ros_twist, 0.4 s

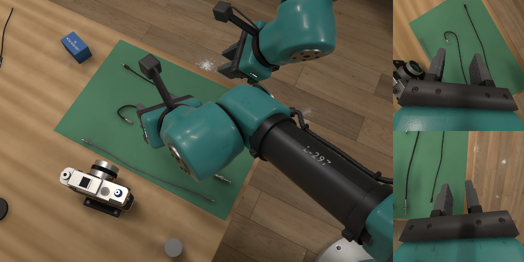R 767 -279 132, 57 -5 -82, 4 -100 9, 26. L 861 -127 156, 58 -43 -70, -71 -68 -17, 46. Camera 710 102 712, 12 -36 -93, -95 -32 0

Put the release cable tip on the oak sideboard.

right_twist: {linear: {x: 0.000, y: 0.000, z: 0.000}, angular: {x: 0.00, y: 0.00, z: 0.00}}
right_gripper: {position: 0.026}
left_twist: {linear: {x: -0.009, y: 0.001, z: 0.013}, angular: {x: 0.01, y: 0.01, z: -0.01}}
left_gripper: {position: 0.046}
